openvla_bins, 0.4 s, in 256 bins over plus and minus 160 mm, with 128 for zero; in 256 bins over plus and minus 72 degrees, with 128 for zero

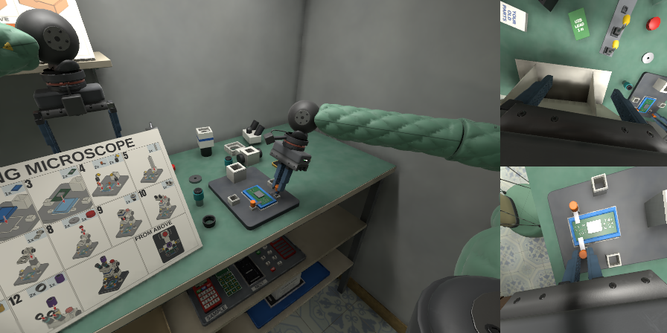R 85 56 709, -29 90 32, -56 -43 70, 14. L -359 -52 538, 0 86 52, 82 -29 49, 110. Base. Camera 1296, 0 -85 -52

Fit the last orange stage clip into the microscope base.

128 132 130 129 128 127 20 128 128 128 128 128 128 255 128 128 128
